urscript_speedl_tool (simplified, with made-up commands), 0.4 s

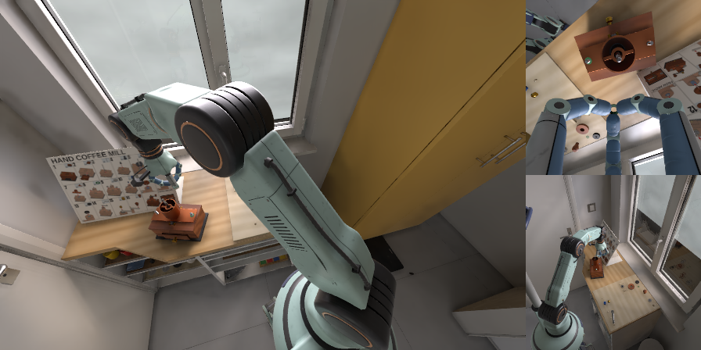R -321 501 386, 2 100 0, -66 1 75, 10, tips 0 -12 133, 12 6 132, -11 6 132. Base. Camera 733, 0 76 65, 100 0 0

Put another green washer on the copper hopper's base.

speedl(in_tool([0.201, 0.044, 0.065, 0.00, 0.00, 0.49]), a=5)
rq_move(255)
set_thumb([0.000, 0.000, 0.000])
set_index([0.000, 0.000, 0.000])
set_middle([0.000, 0.000, 0.000])
set_base([0.000, 0.000, 0.000])
